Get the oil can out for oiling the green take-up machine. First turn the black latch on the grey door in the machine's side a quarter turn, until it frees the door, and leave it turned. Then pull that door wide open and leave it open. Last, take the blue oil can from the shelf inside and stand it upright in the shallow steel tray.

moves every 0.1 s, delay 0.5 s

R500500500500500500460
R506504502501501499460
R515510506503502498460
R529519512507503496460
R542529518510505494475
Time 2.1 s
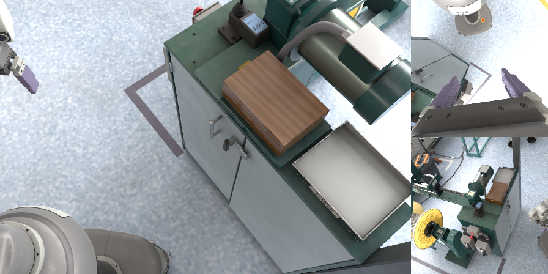C568 R395667347500600500401500512094e391569272

R552536521513507493500
R556541521515508492500
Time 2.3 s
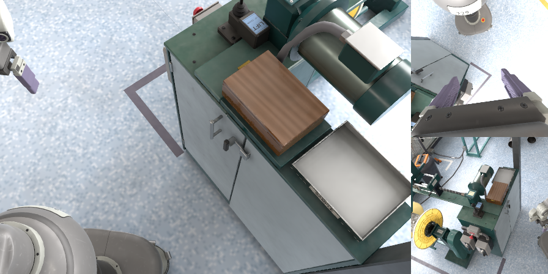C568 R395667347500600500401500512091e391569272

R558542519516508491500
R558543516517508490500
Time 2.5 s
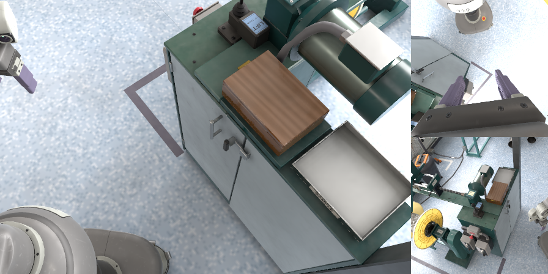C568 R401671349502600504401502515044e391570273

R558544513517509490500
R557545511518509489500
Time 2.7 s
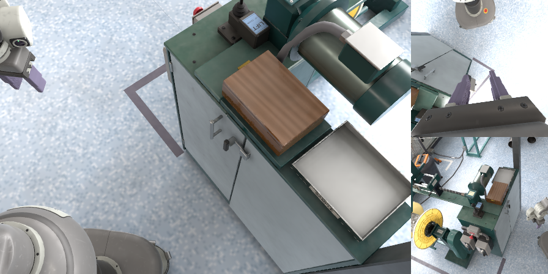C568 R407676352505599509402504518044e392570277

R557546507519510489500
R556547503520510488500
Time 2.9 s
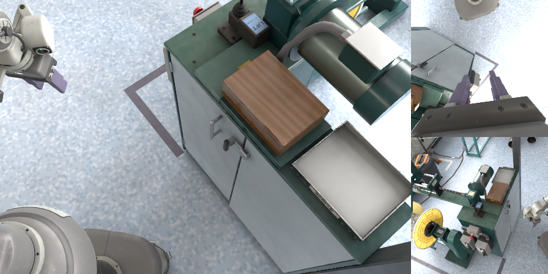C568 R416683355510598517403506523044e393571282

R555547499520510488500
R554547495520510488500
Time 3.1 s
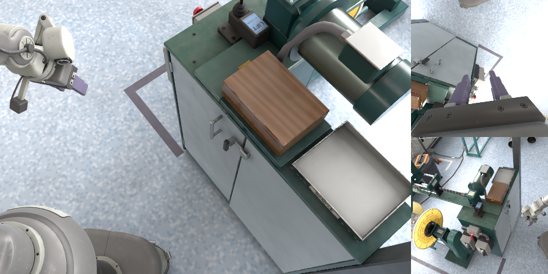C568 R428692358518595527405510529044e395573288

R553545492520510488500e530550563
R551545488520510488500e537559561
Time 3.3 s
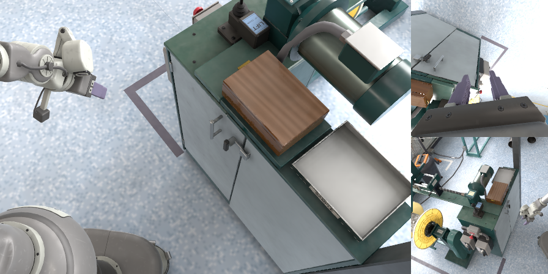C568 R435697359523591533407512534044e397576296

R550543485521511488500
R549542481521511488500
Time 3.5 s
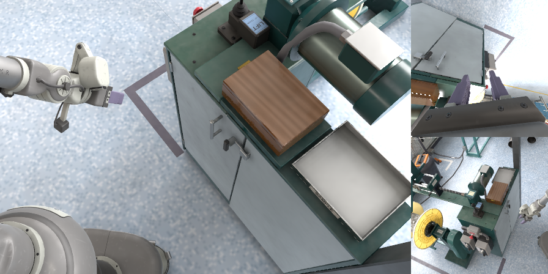C568 R444705360531586541410513541044e399581305

R549541479521511488500
R549540477520511488500
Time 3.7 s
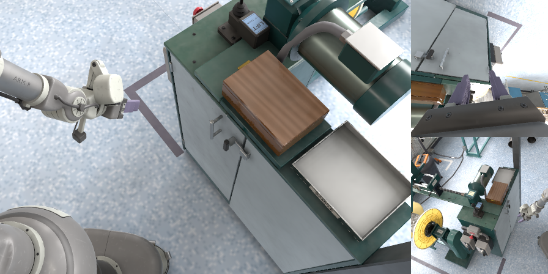C568 R454715358541576550414514549044e403588315

R549538475520511488500
R549537473520511488500
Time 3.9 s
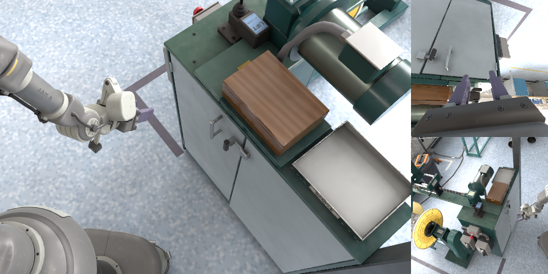C568 R460720357546570554417514554044e410598325

R551535472520510488500
R552534471520510488500
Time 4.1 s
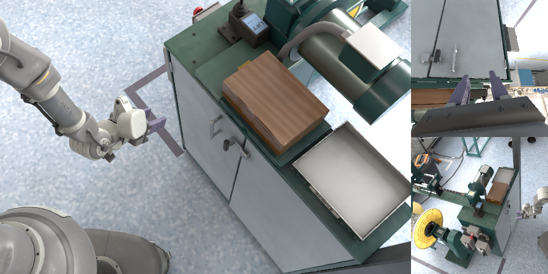C568 R468727354554560559421512560044e417610332

R548529473518509489500
R540524477515508491500
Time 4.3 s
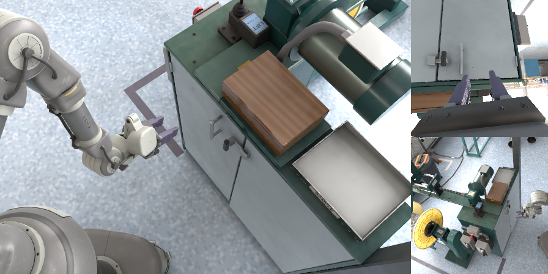C568 R477733350561550561426510566044e425624337

R528515483511506494500
R515508491
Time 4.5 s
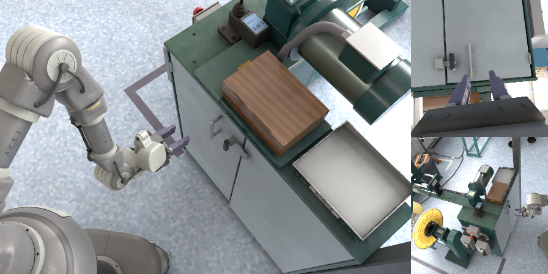C568 R485739346568539562430507571044e434638338

hold
hold
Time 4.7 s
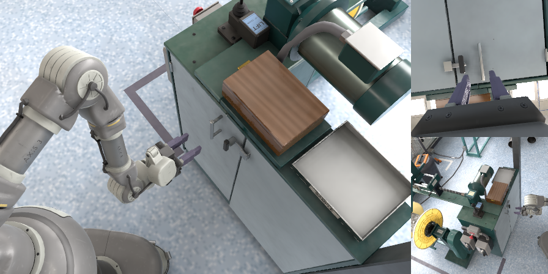C568 R493744341573527562435504575044e441650336

hold
R511504504502500497500
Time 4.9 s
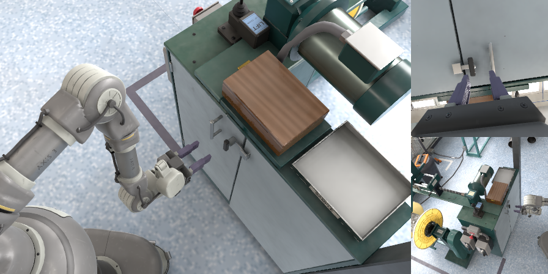C568 R499748338577520561438501578044e446658333

R523507509504500494500
R536509516507501490500
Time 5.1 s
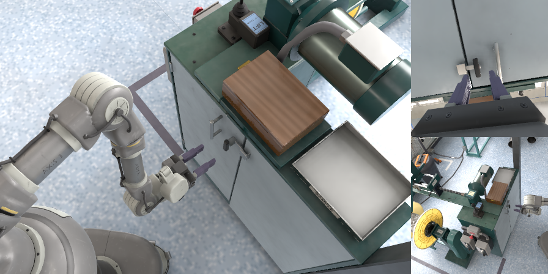C568 R500748337578517561439500579044e447659332

R541508520509501488500
R535505519508501490500
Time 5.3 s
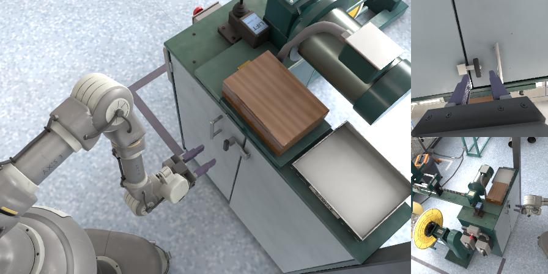C568 R500748337578517560439500579044e447660332

R525502515505500494460
R514500510502500498460
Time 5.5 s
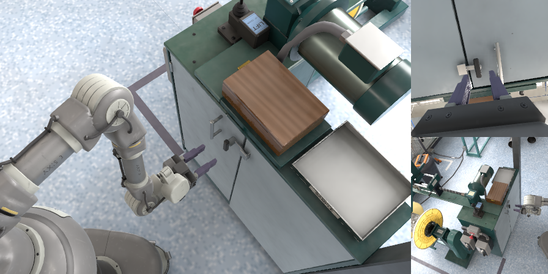C568 R503749338578514561439500579044e448662332

R507499505500500500460
hold
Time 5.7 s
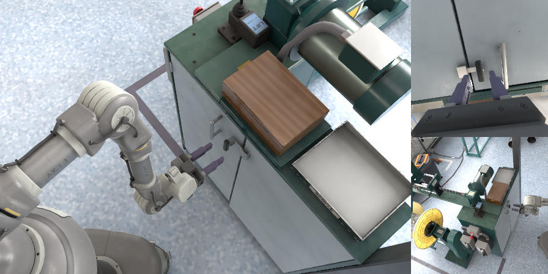C568 R511751343579504561439500579044e450667330

R504499499499501500472
R506499496
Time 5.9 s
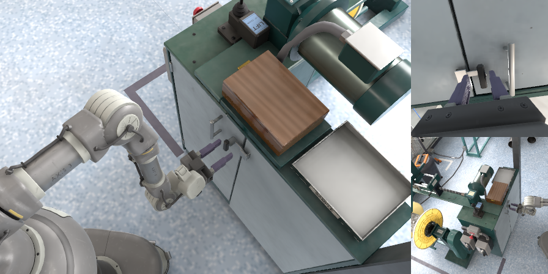C568 R515751345579500561439500579044e451671329

hold
hold
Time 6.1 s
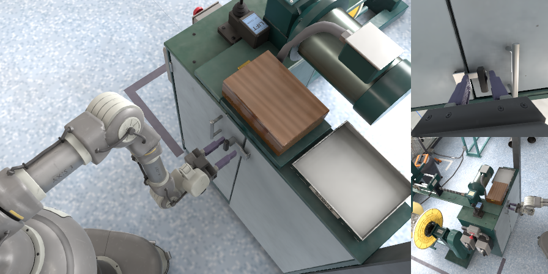C568 R516751346579500562438500579028e451671329

hold
hold
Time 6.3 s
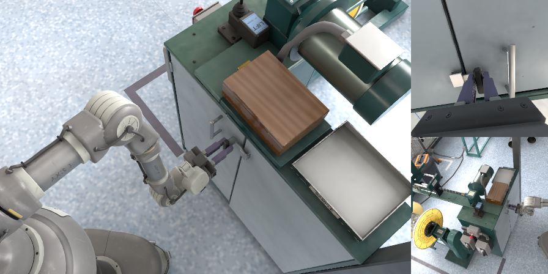C568 R515751347579500562438500579021e450671329

R506499495489502491500
R506499496476502481500
R506500496461502469500
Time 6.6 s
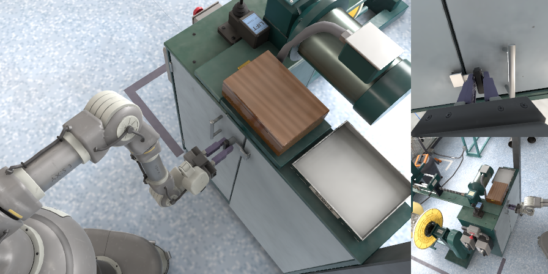C568 R515751347578500562438500578021e451671329

R506500496451502462500
R506500496445502457500
R506500496443502455500
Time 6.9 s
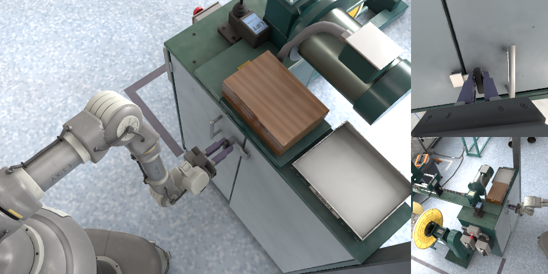C568 R515751347578500562438506578021e450671329

R506500496442502455500
R505500496443502456500
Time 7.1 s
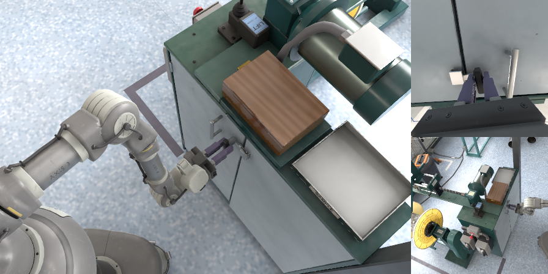C568 R515751347578500562441533574021e446673332

R505500496448502460500
R505500496456502466517
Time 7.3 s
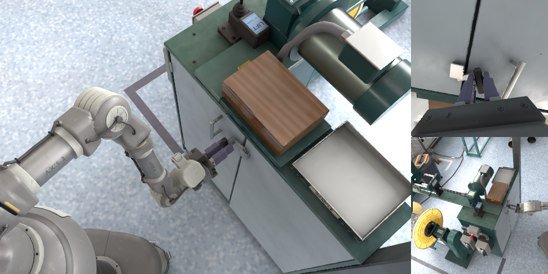C568 R515751347578500562450558564021e440676336

R504501496470502477500
hold
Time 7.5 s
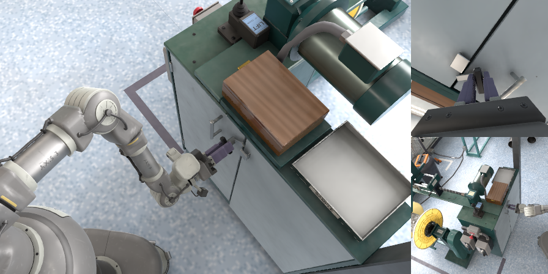C568 R515751347579500562474590534021e433681339

R502501496
R499499499
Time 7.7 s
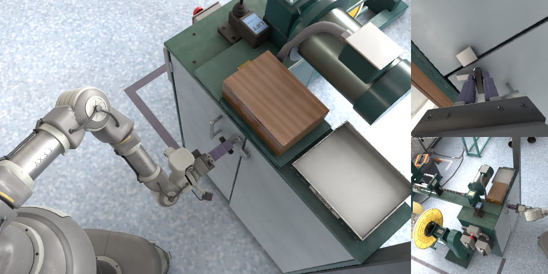C568 R515751347579500562491599513021e427685341

R498499500
R499499501
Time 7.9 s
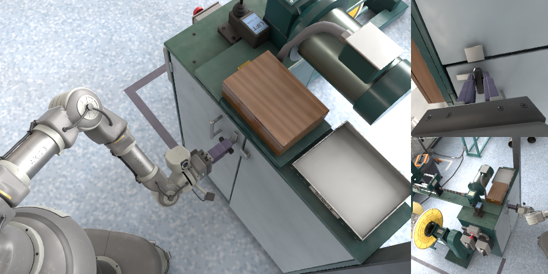C568 R516751346579500561507599492025e422689342

hold
R500500500
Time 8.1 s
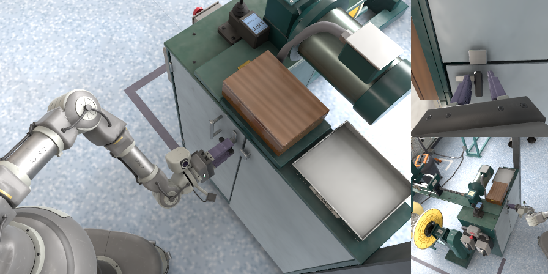C568 R517751345580500561510599487038e422690342

R501500499
hold
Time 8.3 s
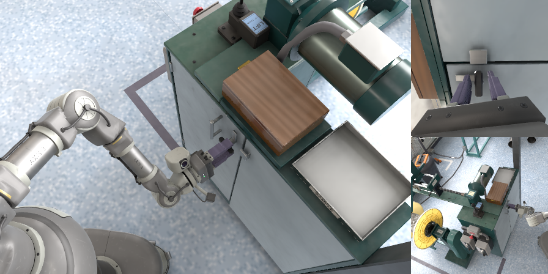C568 R516751345580500561511599486038e421690342

hold
hold
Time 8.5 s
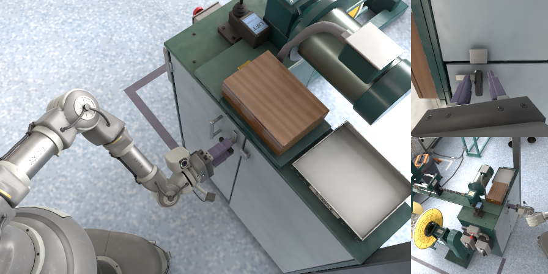C568 R516751346580500561511599486038e421690342

R496499497501501502500
R492499493502503505500
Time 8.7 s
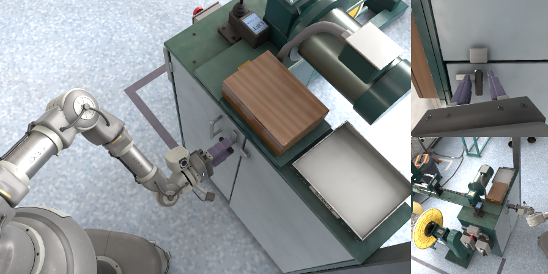C568 R516751346580500561510599486038e421690342

R487498490505506510500
R485498489507508515500
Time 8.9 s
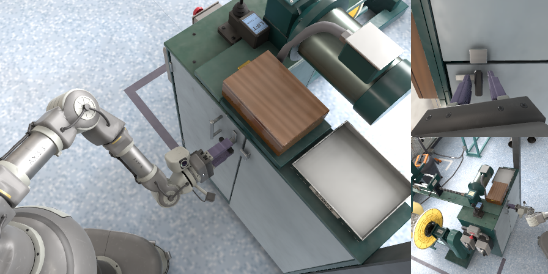C568 R516751346580500561510599486038e421690342

R485496490509510518500
R486495491510511519500
R487493493510512520500
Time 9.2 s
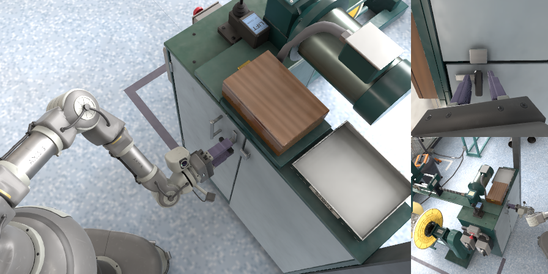C568 R515751345580501560508599487038e421689342

R487492494510512520500
R487491496510511520500
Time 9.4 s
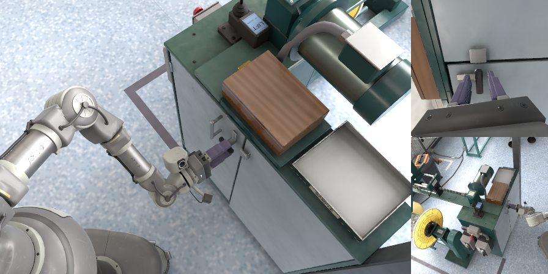C568 R514751343582503557503599489038e420685344

R488491497510511519500
R489490499509511519500
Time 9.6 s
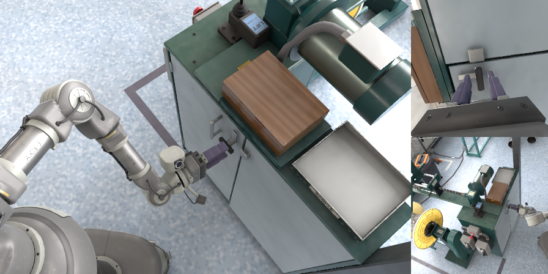C568 R511750342584509553493600495038e420679346

R490489501509511519500
R491488503509511520500
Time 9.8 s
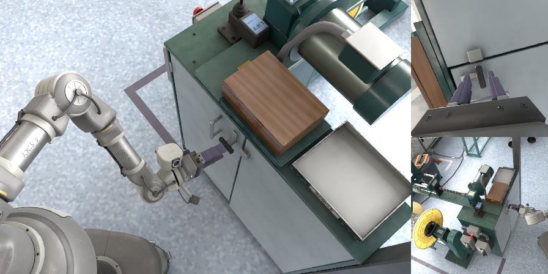C568 R509749340587518547479598503038e420671347

R492488504510511520500
R493488505510511520500
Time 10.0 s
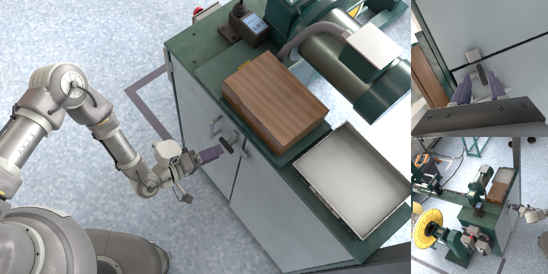C568 R507748340587523544471595508038e420664347

R494488506510511520500
R495489507509512520500
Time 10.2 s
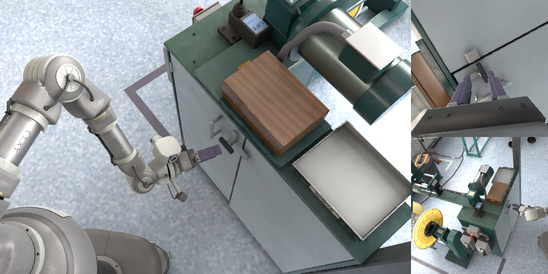C568 R505746340587532539459590517038e421655347

R496490508509512520500
R496491510509511520500
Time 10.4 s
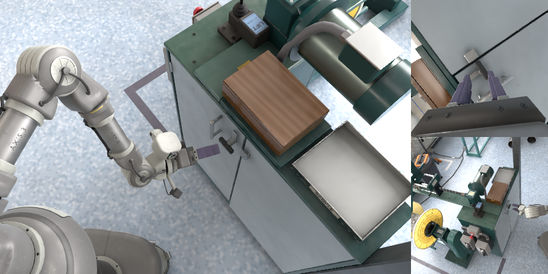C568 R503744340585539535451584525038e422647346

R497491510510511519500
R498493511510511519500
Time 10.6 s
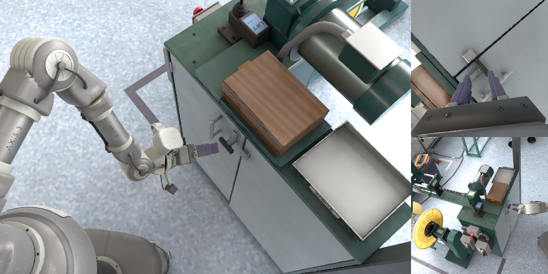C568 R502742341582547532444576533038e424639343

R499494512510511519500
R500496513510511520500
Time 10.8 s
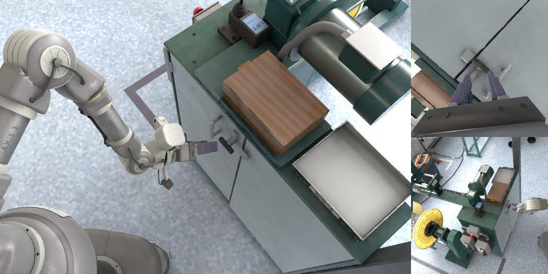C568 R502741343579554529438567541038e426631340

R501498513510511520500
R502500513510511520500
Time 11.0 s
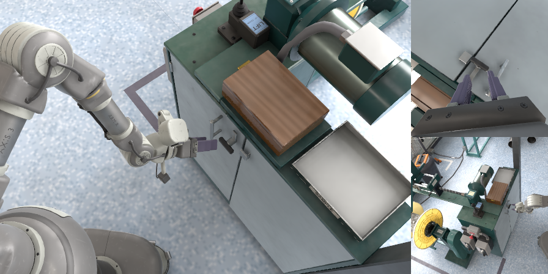C568 R501740344575559528435560546038e428625336

R503502513510511520500
R503505513510511520500
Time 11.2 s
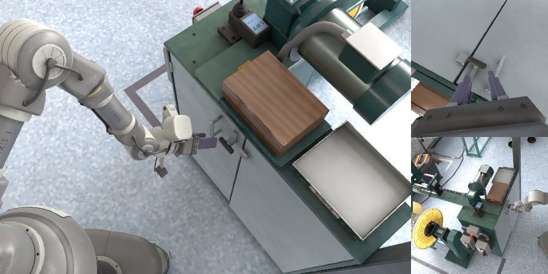C568 R501739346571566527433551554038e431620332

R505507514510511519500
R508512515509510517500
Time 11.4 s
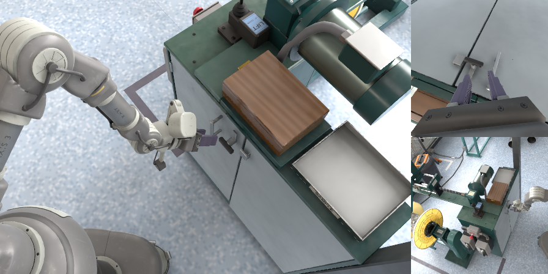C568 R501738348565572527431540561038e434616328

R511516516508508515500
R512519515505505510500
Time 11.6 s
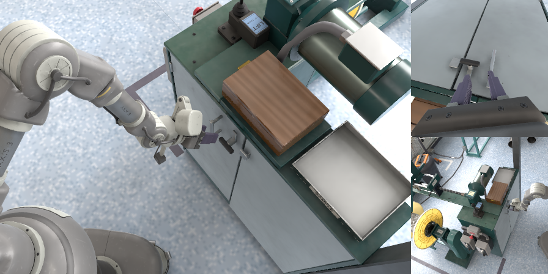C568 R501738350558577527432528567038e438614324

R511519512503503506462
R507514508
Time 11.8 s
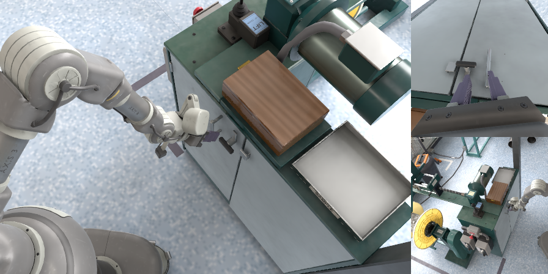C568 R502740353549582528434514574038e443614319

R503508504
R502503501
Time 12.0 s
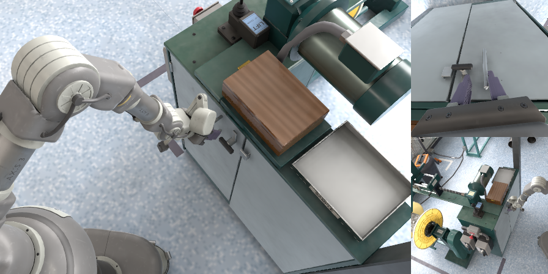C568 R503741355545585529437507577038e448616316

hold
hold
